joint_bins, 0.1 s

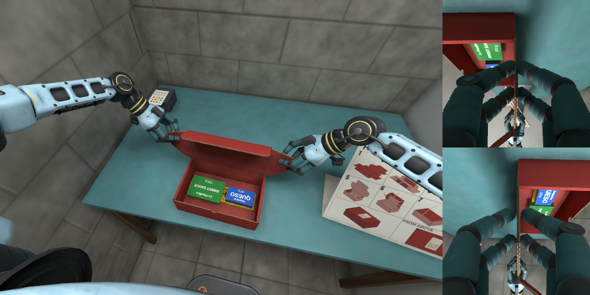R joints 63 48 -75 93 -83 60 37, 508 -105 1005, 6 57 -82, -100 3 -5, 5, tips 19 -8 131, 19 13 131, -19 11 131, -19 -8 131. L joints 91 59 -113 77 -46 61 -3, 521 275 1004, 2 -57 -82, 100 -3 4, 0, tips 19 6 130, 19 -6 131, -19 -7 130, -19 5 131. Torso joints 819. Base. Head 13 52. Camera 128 18 1512, 60 14 -79, 22 -97 0

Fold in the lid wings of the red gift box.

127 131 127 134 124 124 137 0 128 128 128 128 127 128 128 130 128 128 128 128 129 132 127 135 126 122 135 1 128 128 128 128 128 128 128 128 128 128 128 128 128 128 128 128 128 128
